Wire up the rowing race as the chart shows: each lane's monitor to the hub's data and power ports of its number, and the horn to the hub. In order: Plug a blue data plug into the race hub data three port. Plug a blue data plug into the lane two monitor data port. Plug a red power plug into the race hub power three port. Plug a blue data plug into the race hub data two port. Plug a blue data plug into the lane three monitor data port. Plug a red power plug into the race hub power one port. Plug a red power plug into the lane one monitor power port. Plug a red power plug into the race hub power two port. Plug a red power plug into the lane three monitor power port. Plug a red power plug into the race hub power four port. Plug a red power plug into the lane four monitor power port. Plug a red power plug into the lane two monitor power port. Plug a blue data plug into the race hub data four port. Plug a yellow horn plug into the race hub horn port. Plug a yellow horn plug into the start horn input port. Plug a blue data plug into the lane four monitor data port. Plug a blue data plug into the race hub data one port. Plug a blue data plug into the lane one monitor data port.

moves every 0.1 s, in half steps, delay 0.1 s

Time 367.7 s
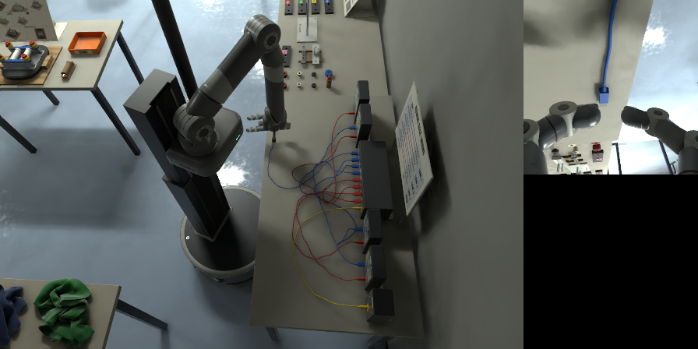C558 R486862538493589545401488509021t500477658i530625657m500521660r470625657e484702511

hold
R502520510500496500500
R504538522500494500500
R504542522501494502500
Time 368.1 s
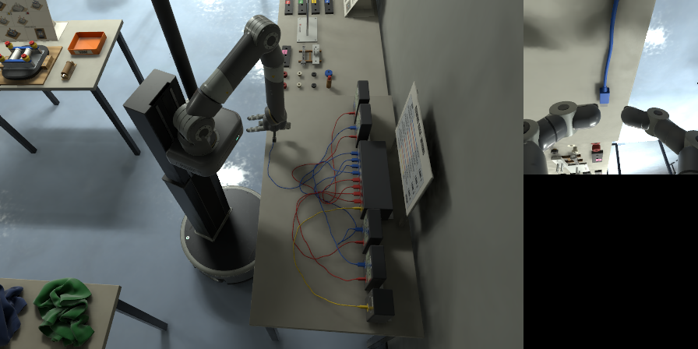C558 R486865539492589544401488507021t500477658i530625657m500521660r470625657e485706513

R502538514500496500500
R501530506500498500500
R499522503
R500514500
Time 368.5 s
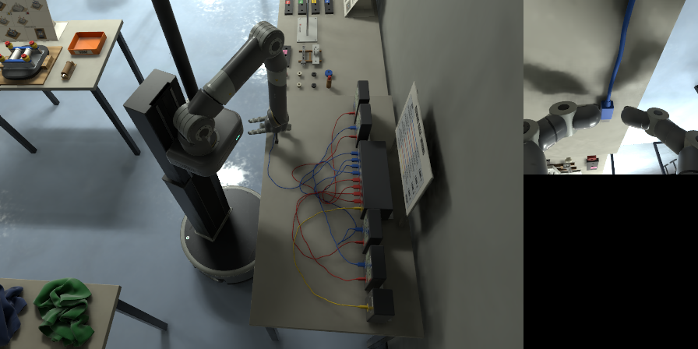C558 R487872542491589544401487505021t500477658i530625657m500521660r470625657e487712515

R502508499
hold
hold
hold
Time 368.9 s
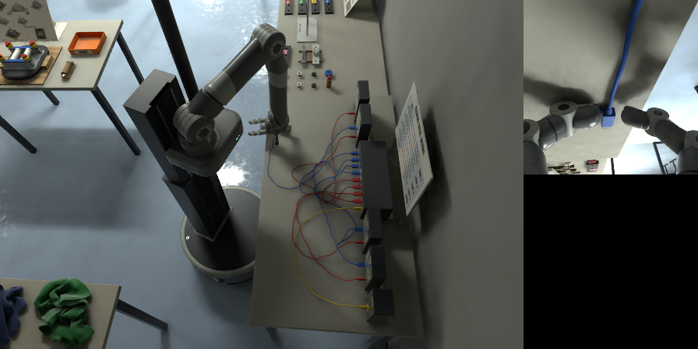C558 R487874542491589544401487505021t500477658i530625657m500521660r470625657e488714516

Rt500499500
Rt500504500m500495500
hold
Rt500504500m500495500
Rt500504500m500494499
Rm500495499
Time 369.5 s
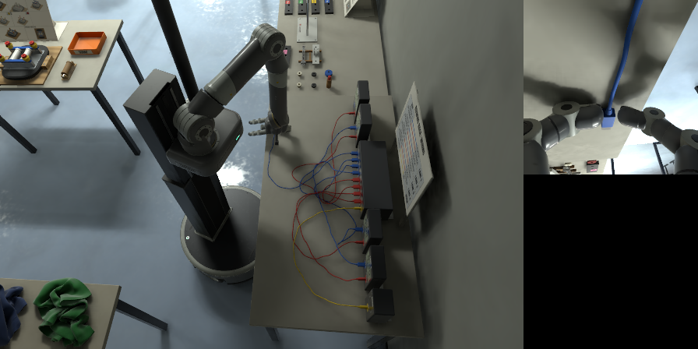C558 R487874542491589544401487505013t500480658i530625657m500517660r470625657e488714516

Rt500503500m500495500
Rt500501500m500500501
Rt500505496i500498502m500490494r500498502
Rt500511493i500494505m500480487r500495505
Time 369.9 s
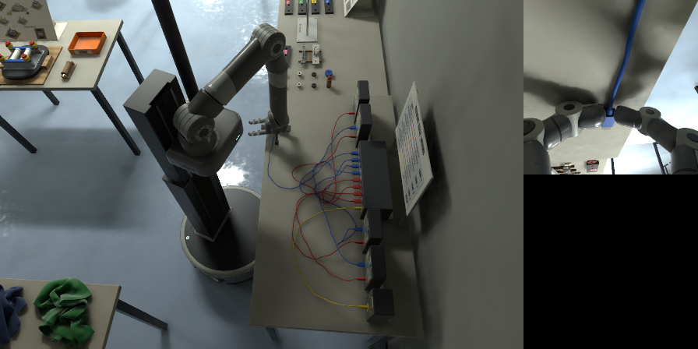C558 R487874542491589544401487505008t500483658i530625657m500513661r470625657e488714516

Rt500516489i500492507m500473480r500491508
R498496501i500492506r500491507
R498488501t500518488i500492506m500472480r500492506
R500476500t500519488i500492506m500472481r500492506
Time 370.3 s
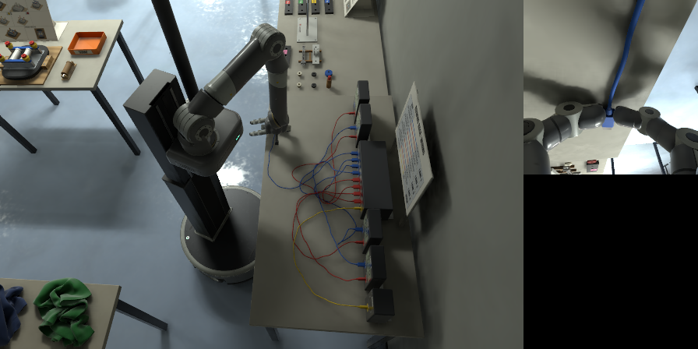C558 R487874542491589544401487505007t500482659i530616664m500512660r470616665e488713515

R502464499i500492505r500492505
R500454500t500519487i500492505r500492505
R499450498i500493505e479452488
R500460500t500517488i500492505m500477485r500493504e482462491
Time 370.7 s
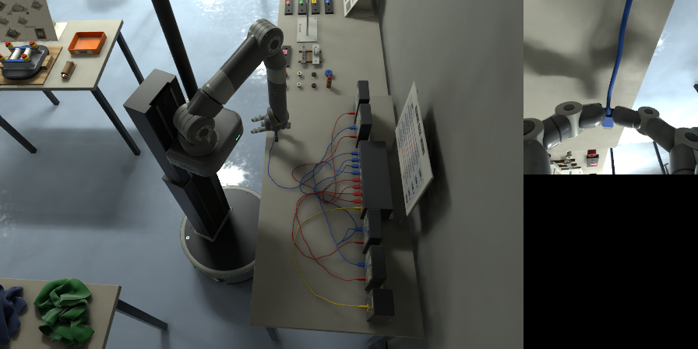C558 R487866542491589544401488505007t500482659i530608670m500512660r470607670e486706513

R498482501t500514491m500481489r500493504
Rt500512492i500499500m500484491r500493504
Rt500510493i500499500m500487493
Ri500499500r500498501
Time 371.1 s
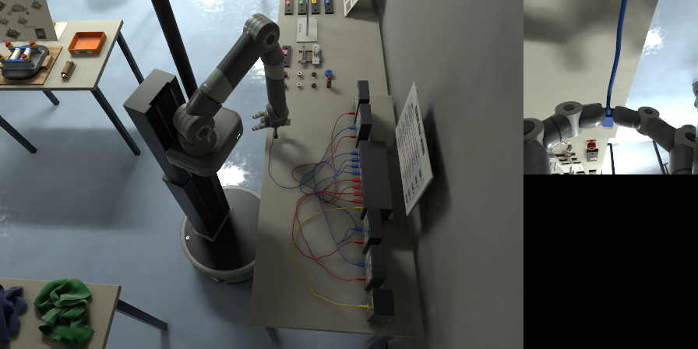C558 R487861542491589544401487505007t500482659i530601674m500512660r470599675e484701512

Ri500513491r500513492
Ri500516490r500516490
Ri500516489r500516490
Ri500515488r500515488
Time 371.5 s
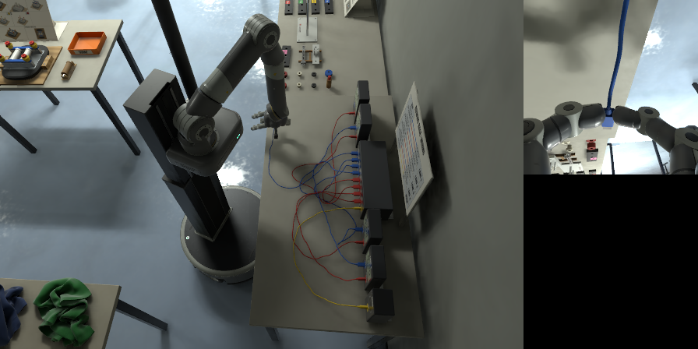C558 R487861542491589544401487505007t500482659i530610668m500512660r470607670e484701512

Ri500511490r500513489
Rr500510491
Ri500504497
hold
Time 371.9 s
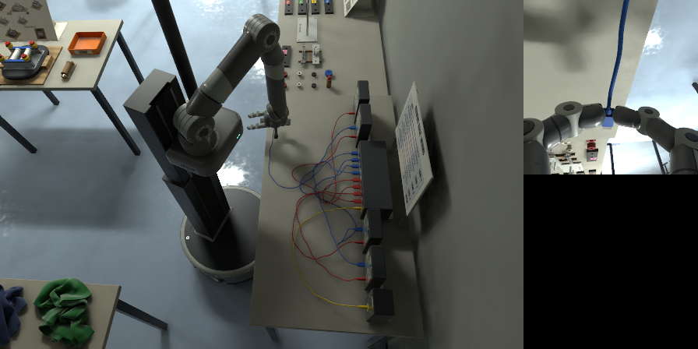C558 R487861542491589544401487505007t500482659i530624656m500512660r470623658e484701512

hold
hold
R517496499500508500500
R539494497499520498500
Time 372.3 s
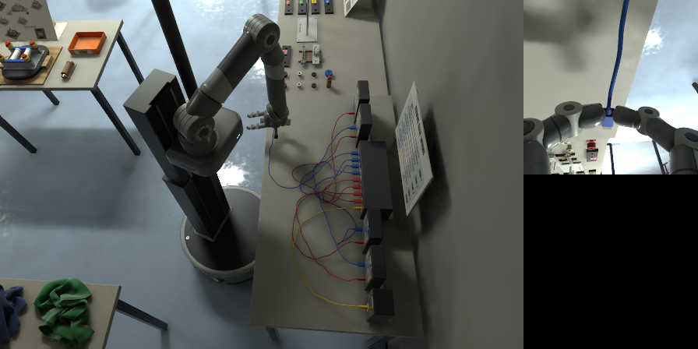C558 R487861542491589544401487505007t500482659i530627655m500512660r470625656e484701511

R554494497501528497500
R562494495501532497500
R567492497499536498500
R567492497499536498500
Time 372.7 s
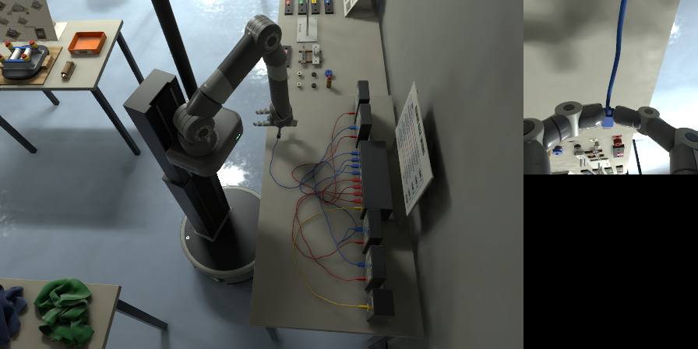C558 R500860541502589545404489527007t500482659i530626655m500512660r470625656e486700508

R566492500499536498500
R567492502499536498500
R568492503498536496500
R568492503498536496500
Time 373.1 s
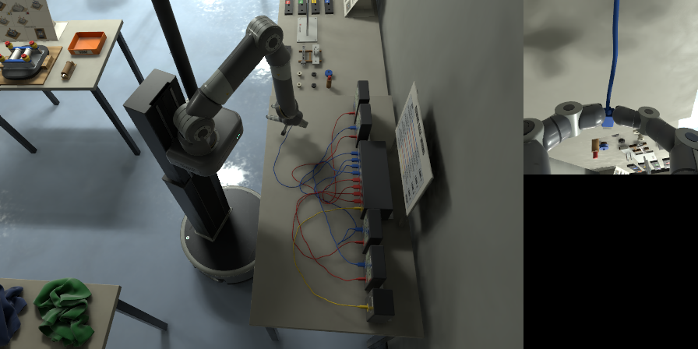C558 R515858541516589542416490553007t500482659i530626655m500512660r470626656e486699507

R565492507498534496500
R566494509499534498500
R566494513499536498500
R565494516498536496500
